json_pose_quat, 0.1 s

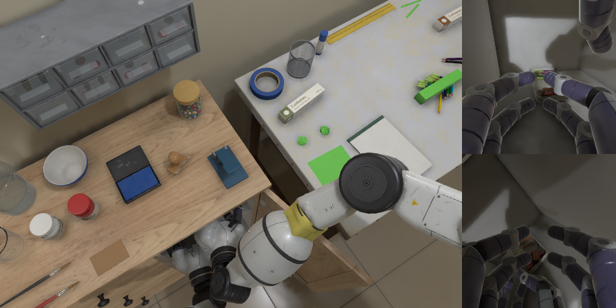R 805 -44 584, 81 -39 -44, -58 -62 -52, 32, tips 29 -29 234, 29 29 235, -29 29 235, -29 -28 235. L 870 65 482, 95 -31 -8, -31 -95 0, 14, tips 29 20 235, 29 -20 234, -29 -20 234, -29 20 235. Camera 485 95 1714, 32 -23 -92, -62 -78 -2
{"right": {"position": [0.805, -0.044, 0.584], "rotation": [0.046, -0.729, 0.434, -0.528], "gripper": 0.032, "thumb": [0.029, -0.029, 0.234], "index": [0.029, 0.029, 0.235], "middle": [-0.029, 0.029, 0.235], "ring": [-0.029, -0.028, 0.235]}, "left": {"position": [0.870, 0.065, 0.482], "rotation": [0.104, 0.726, -0.116, 0.669], "gripper": 0.014, "thumb": [0.029, 0.020, 0.235], "index": [0.029, -0.020, 0.234], "middle": [-0.029, -0.020, 0.234], "ring": [-0.029, 0.020, 0.235]}}

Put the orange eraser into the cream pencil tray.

{"right": {"position": [0.754, -0.035, 0.599], "rotation": [0.042, -0.712, 0.438, -0.546], "thumb": [0.029, -0.029, 0.235], "middle": [-0.029, 0.028, 0.235], "ring": [-0.029, -0.029, 0.235]}, "left": {"position": [0.839, 0.067, 0.486], "rotation": [0.104, 0.728, -0.113, 0.668], "thumb": [0.029, 0.019, 0.234], "index": [0.029, -0.019, 0.234]}}
